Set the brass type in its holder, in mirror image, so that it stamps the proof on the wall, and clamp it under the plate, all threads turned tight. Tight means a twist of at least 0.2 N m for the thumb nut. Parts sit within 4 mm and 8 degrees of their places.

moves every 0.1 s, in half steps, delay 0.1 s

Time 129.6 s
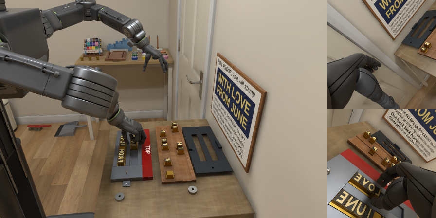C528 R475629428500600502600500506032t513517604i520562606m505561605r491534555l482534549e464550361 L492587509500600500401500516080t513510603i518411604m503410605r489410602l476412586e408525555

R540474448
R566482420e478464424
R582492398498498500500e470462412
R592496386e460476406
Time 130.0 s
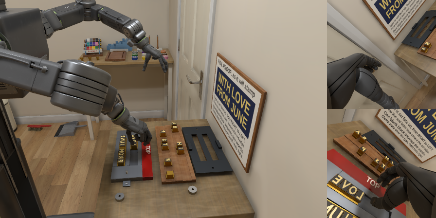C528 R481626422500600502600500506032t513517604i520562606m505561605r491534555l482533550e463545354 L492587510500600500401500516080t513510603i518411604m503410605r489410602l476412586e408525555

R594498382498498500500e456486412
R596498380498498500500
R592498386
R580500402e466500450
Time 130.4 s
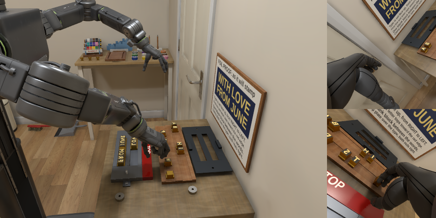C528 R496625404499600501600500508032t513517604i520562606m505561605r491534555l482533550e457541339 L492587509500600500401500516080t513510603i518411604m503410605r489410602l476412586e408525555

R560500424500498498500e476508468
R534500454e484510480
R516498478
hold
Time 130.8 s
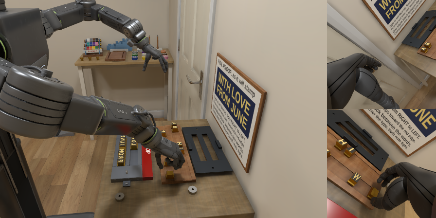C528 R507625391500600500600500509032t513517604i520562606m505561605r491534555l482533550e452541332 L492587509500600500401500516080t513510603i518411604m503410605r489410602l476412586e408525555

R500500498
hold
hold
R498520500500498500500t500504500i500494499m500496500
R498538500t500505500m500495500
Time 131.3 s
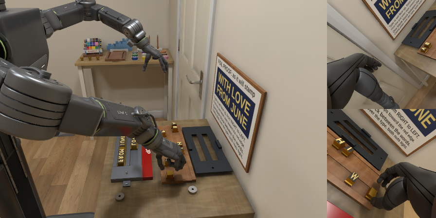C528 R508626390500600500600500509032t513517604i520562606m505561605r491534555l482533550e451542332 L492587509500600500401500516080t513510603i518411604m503410605r489410602l476412586e408525555

R500540500i500494500
R500528500500498500500t500504500i500496500m500495500
R500514500t500504500i500496500m500495500
Rt500504500i500495500m500495500
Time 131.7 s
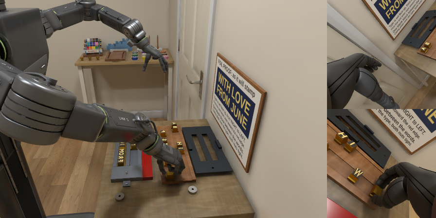C528 R508631390500600500600500510021t513522604i520555605m505556605r491534555l482533550e452545333 L492587509500600500401500516080t513510603i518411604m503410605r489410602l476412586e408525555

Rt500502500i500495500m500495500
Rt500504499i499499499m500498499
Rt501512496i499496498m500495497r500500498l501500499
Rt502520493i498493497m500493496l501500498
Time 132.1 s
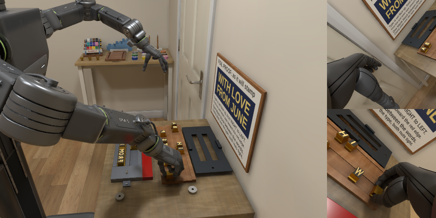C528 R508632390500600500599500510017t513522605i520552606m505552606r491534555l482533550e452545334 L492587509500600500401500516080t513510603i518411604m503410605r489410602l476412586e408525555

Rt502521493i499491497m500491496r500500497
Ri499490497l501500498
R498492498r500500498l501500498
R498484498r500500498
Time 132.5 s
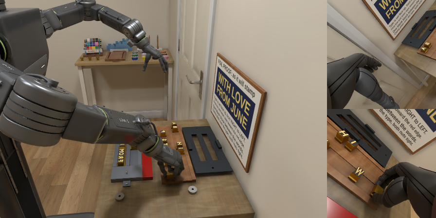C528 R508632390500600500599500510015t513525604i520553605m505552605r491534553l482533548e452546334 L492587509500600500401500516080t513510603i518411604m503410605r489410602l476412586e408525555

R498470500m499490496r500500498l500500498
R494458502
R480454516r500500498l500500498e500474496
R462458536e504480502
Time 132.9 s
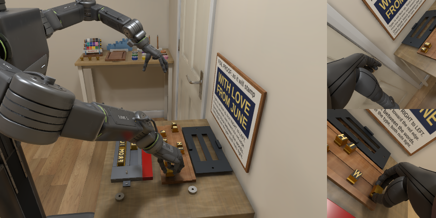C528 R508628390500600500599500510015t513525604i520552605m505552605r492534550l482533546e452544332 L492587509500600500401500516080t513510603i518411604m503410605r489410602l476412586e408525555

R438472560e514492518
R420484580r500501498l500501499e522506532
R408494592e528516542
R402498596500502500500e534522556
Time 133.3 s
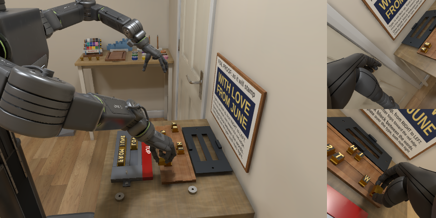C528 R502623396500600500599500510015t513525604i520552605m505552605r492533549l482533544e453542334 L492587509500600500401500516080t513510603i518411604m503410605r489410602l476412586e408525555

R400498598
R400500596
R412510586
R428520570
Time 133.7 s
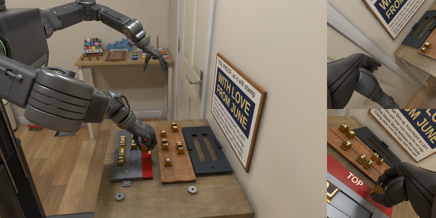C528 R485623414500600500600500509015t513525604i520552605m505552605r492534548l482534544e458546343 L492587509500600500401500516080t513510603i518411604m503410605r489410602l476412586e408525555

R454518544
hold
hold
R494500500
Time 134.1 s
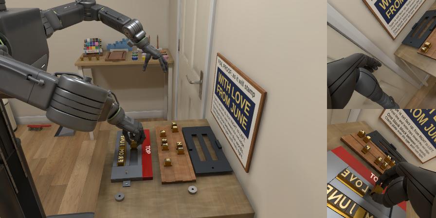C528 R476626423500600500600500509015t513525604i520552605m505552605r492534548l482534544e461551351 L492587510500600500401500516080t513510603i518411604m503410605r489410602l476412586e408525555

hold
hold
R498510500498498500500e504500508
R498520500e504504512
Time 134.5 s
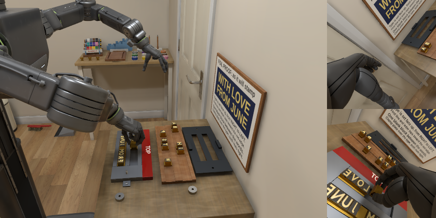C528 R476626423500600500600500509015t513525604i520552605m505552605r492534548l482534544e461552351 L492587509500600500401500516080t513510603i518411604m503410605r489410602l476412586e408525555

R498526500498498498500
R498528500
R496526500
R496522500
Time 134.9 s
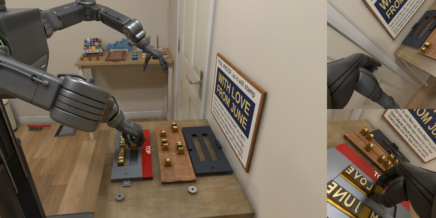C528 R476630423501600499599500510015t513525604i520552605m505552605r492534548l482534544e461553353 L492587510500600500401500516080t513510603i518411604m503410605r489410602l476412586e408525555

hold
R498506502
hold
hold
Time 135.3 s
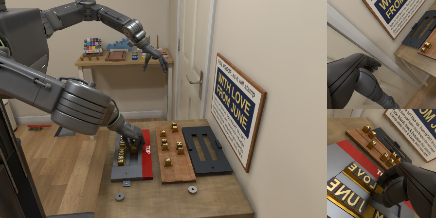C528 R476632423501600499599499510015t513525604i520552605m505552605r492534548l482534544e461555354 L492587509500600500401500516080t513510603i518411604m503410605r489410602l476412586e408525555

hold
Rt501510497i499495498m500495498
Rt501500500i500499500m500499500
Rt500499500i500501500m500501500
Rt500499500i500502500m500502500
Rt500499500i500502500m500502500
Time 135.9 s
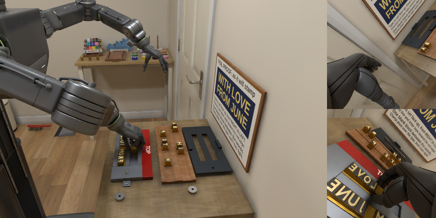C528 R476633424501600499599499511018t513523604i520554605m505554606r492534548l482534544e461555354 L492587509500600500401500516080t513510603i518411604m503410605r489410602l476412586e408525555

Rt500498500i500503500m500503500
R498500498t500494500i500506500m500507500r500500502l500500501
Ri500506500r500499503l501498502
Rl500499504
Rr500500505l500500503
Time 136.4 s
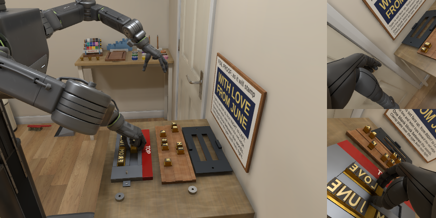C528 R475633424501600499599499511026t513520604i520558605m505559605r492534549l482534544e461555354 L492587510500600500401500516080t513510603i518411604m503410605r489410602l476412586e408525555

Rr500500504l500500503
hold
R498496498r500500502
R498490498l500500502
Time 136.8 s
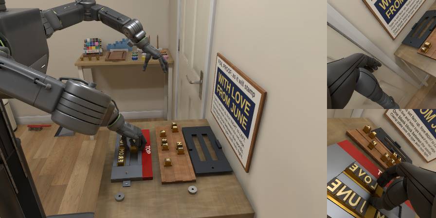C528 R475633424501600499599499511032t512517604i520561605m505562605r492534554l482533548e461555354 L492587509500600500401500516080t513510603i518411604m503410605r489410602l476412586e408525555

R498480498
R498470498
R510464500
R532464500e506468498
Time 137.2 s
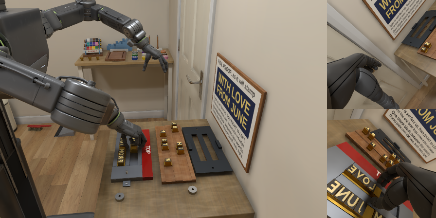C528 R475631424501600499599499511032t512517604i520561605m505562605r492534555l482533550e461554354 L492587509500600500401500516080t513510603i518411604m503410605r489410602l476412586e408525555

R560470504e508466502
R590480506e508474508
R612490508502502500500e510480518
R622494508e510486522
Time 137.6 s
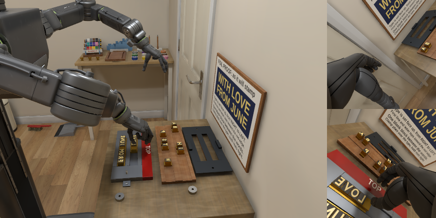C528 R483626424501600499599499511032t513517604i520561605m505562605r492534555l482533550e462549354 L492587509500600500401500516080t513510603i518411604m503410605r489410602l476412586e408525555

R628496508502502500500e512488532
R628496508502502500500
R618498508
R600500506
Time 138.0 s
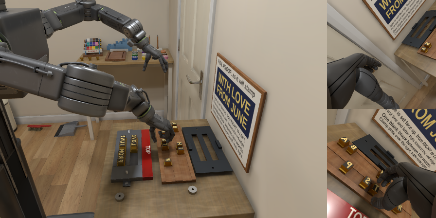C528 R501625426500600499600500510032t513517604i520561605m505562605r492534555l482533550e464547358 L492587509500600500401500516080t513510603i518411604m503410605r489410602l476412586e408525555

R574500504
hold
R518500498
hold
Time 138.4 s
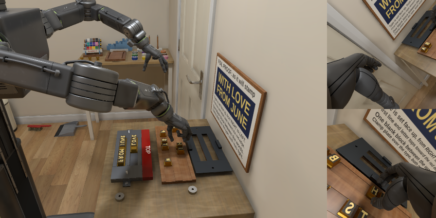C528 R517625427500600500600500509032t513517604i520561605m505562605r492534555l482533550e465548363 L492587510500600500401500516080t513510603i518411604m503410605r489410602l476412586e408525555

hold
hold
R496518500t500503500i499497500m500497500
R496532502500498500500t500505500i499495500m500494500e500516514
